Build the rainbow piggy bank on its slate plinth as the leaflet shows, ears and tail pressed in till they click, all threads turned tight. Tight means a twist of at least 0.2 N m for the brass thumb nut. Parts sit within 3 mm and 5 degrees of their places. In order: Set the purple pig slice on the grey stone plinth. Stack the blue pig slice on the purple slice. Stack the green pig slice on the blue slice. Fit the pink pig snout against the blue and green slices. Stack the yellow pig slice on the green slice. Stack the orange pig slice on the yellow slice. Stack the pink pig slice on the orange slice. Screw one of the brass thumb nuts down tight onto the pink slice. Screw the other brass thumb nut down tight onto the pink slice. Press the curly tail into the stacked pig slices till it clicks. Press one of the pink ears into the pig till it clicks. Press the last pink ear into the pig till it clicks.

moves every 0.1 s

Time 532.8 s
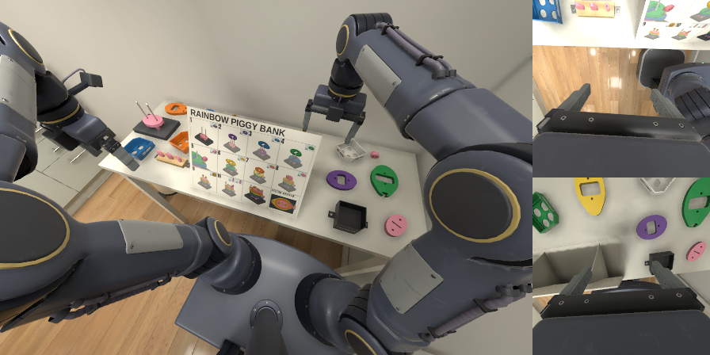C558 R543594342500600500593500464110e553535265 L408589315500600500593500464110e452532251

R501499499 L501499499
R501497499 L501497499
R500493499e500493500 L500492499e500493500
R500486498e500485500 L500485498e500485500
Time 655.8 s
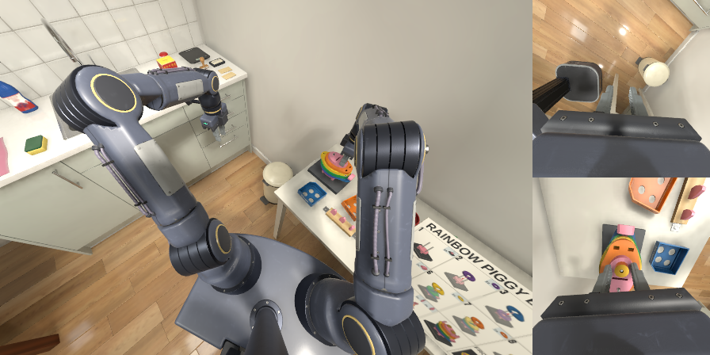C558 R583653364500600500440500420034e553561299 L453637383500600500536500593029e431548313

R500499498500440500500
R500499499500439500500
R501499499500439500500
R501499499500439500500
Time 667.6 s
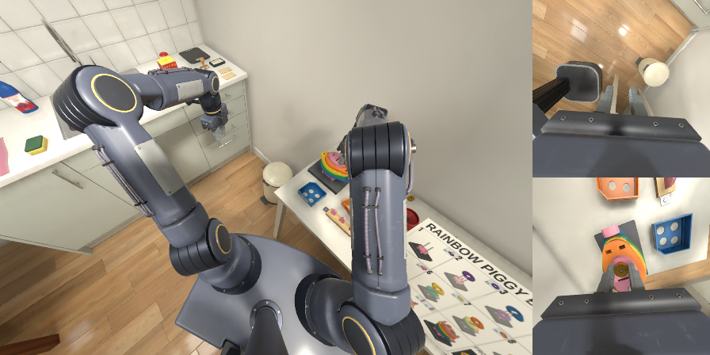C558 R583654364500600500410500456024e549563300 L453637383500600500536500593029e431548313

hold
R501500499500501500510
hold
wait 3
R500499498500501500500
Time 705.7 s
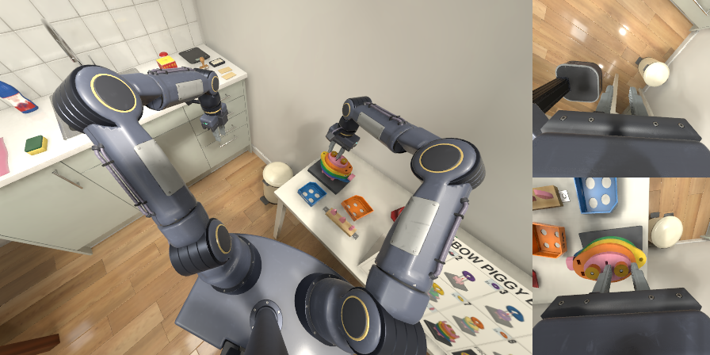C558 R574653374500600499436501577034e590574300 L453637383500600500536500593029e431548313

R500499498
hold
hold
hold
R500499498500523500500
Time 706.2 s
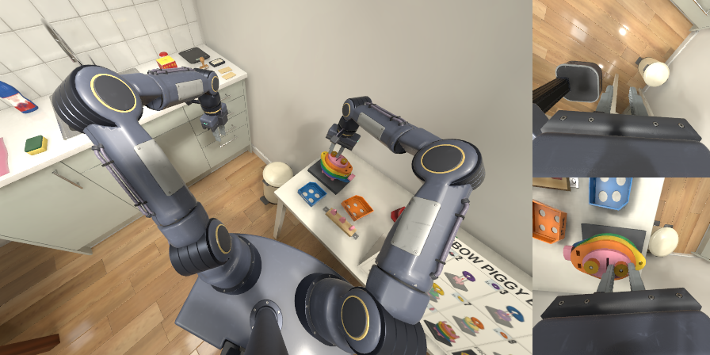C558 R574653374500600500421501561024e590574300 L453637383500600500536500593029e431548313

R500499498500546500500
R500499498501556500500
R500499498501556500500
R500499498500556500500
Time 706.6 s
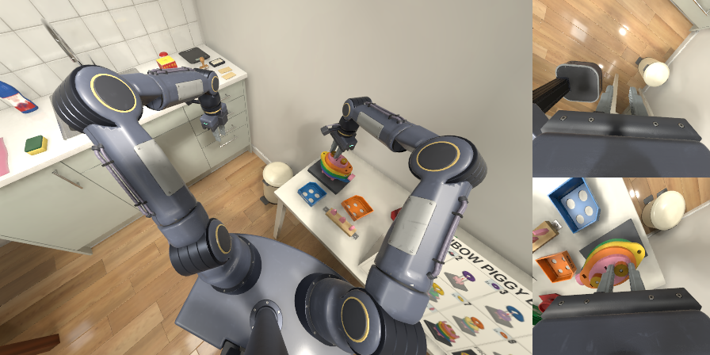C558 R574653374500600500481500598024e587571299 L453637383500600500536500593029e431548313

R500499498500558500500
R500499499500557500500
R500499499500556500500
R500499499500556500500
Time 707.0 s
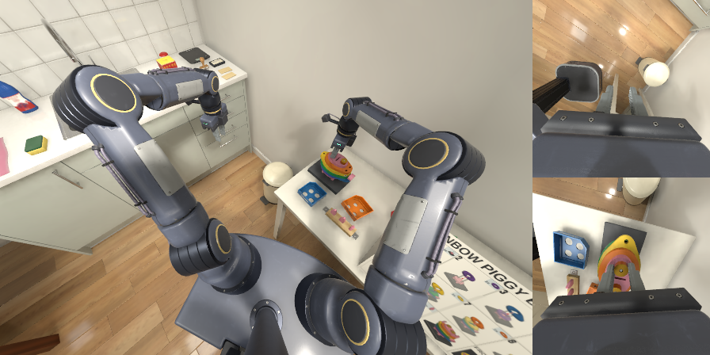C558 R574653374500600500560500580024e583569300 L453637383500600500536500593029e431548313

R500499499500558500500
R500499499501557500500
R501499499501558500500
R501499499500557500500
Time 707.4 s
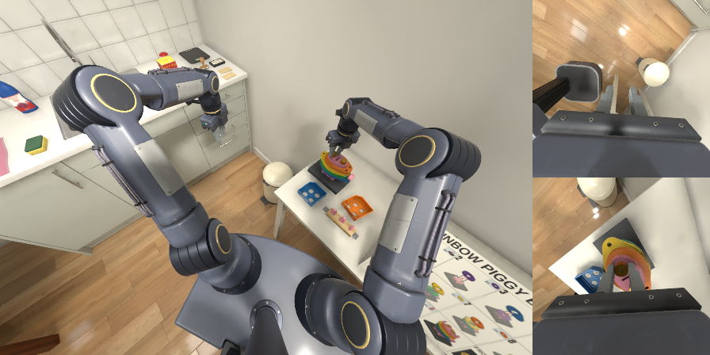C558 R574653373500600500599500511024e578566300 L453637383500600500536500593029e431548313

R501499499500557500500
R501499499500557500500
R501499499500557500500
R501499499500557500500e490500502
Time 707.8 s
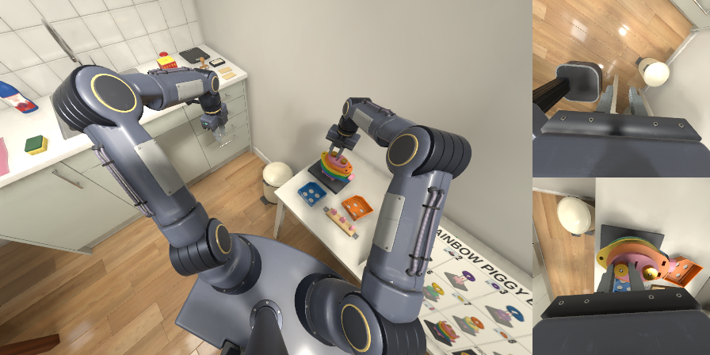C558 R574653374500600500581500442024e572565301 L453637383500600500536500593029e431548314

R501499499500557499500
R502499499500557499500
R502499499500558499500
R502499499500557500500
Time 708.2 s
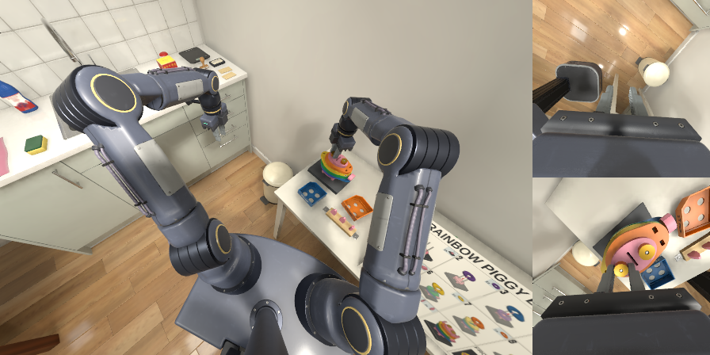C558 R574653374500600500513500401024e567564301 L453637383500600500536500593029e431548313

R502499499500557500500
R502499498500558500500
R502499498500553499500
R502499498500535499500
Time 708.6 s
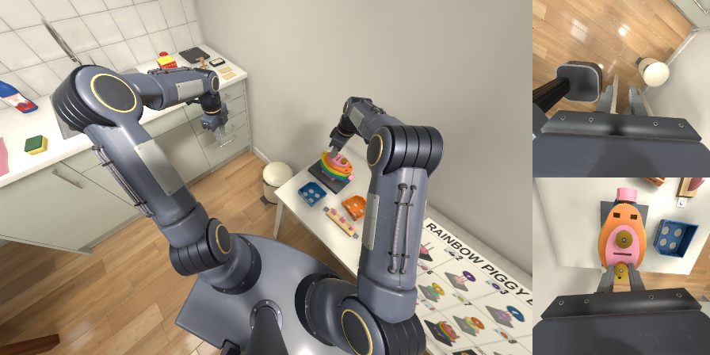C558 R574653374500600500430500429024e562564302 L453637383500600500536500593029e431548313

hold
hold
hold
R501499498500501500510
hold
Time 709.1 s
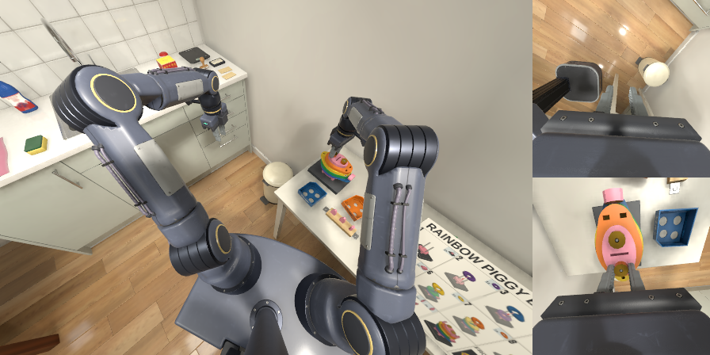C558 R574653374500600500422500437024e561564302 L453637383500600500536500593029e431548313

hold
hold
hold
hold
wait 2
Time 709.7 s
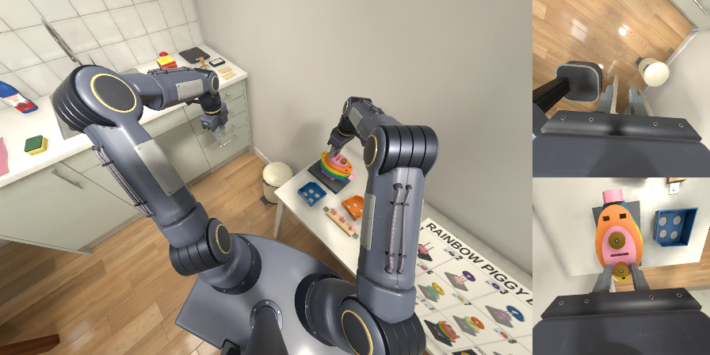C558 R574653374500600500422500438034e561564302 L453637383500600500536500593029e431548313

R502481493500497500500
R503465486500492500489
R505465470500482500500
R507481455500473500500
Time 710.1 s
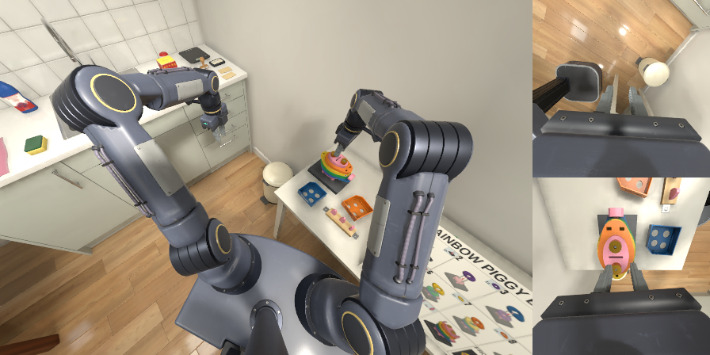C558 R575643368500600500430500428031e562556295 L453637383500600500536500593029e431548313

R509497448500468500500
R510510446500466500500
R510518446499466500500
R510521445499466500500
